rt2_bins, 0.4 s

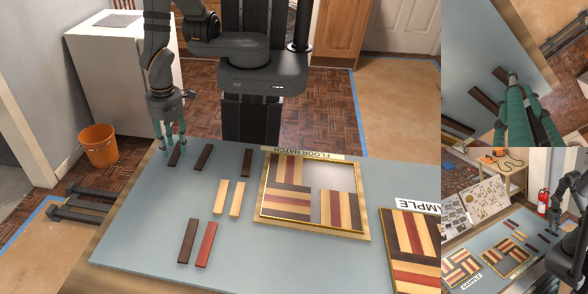R 348 -202 40, -1 0 -100, 3 -100 0, 49. Base. Camera 1062 117 667, -75 -17 -64, -19 98 -4

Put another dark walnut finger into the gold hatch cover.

0 128 128 123 128 128 128 157 128 128 128
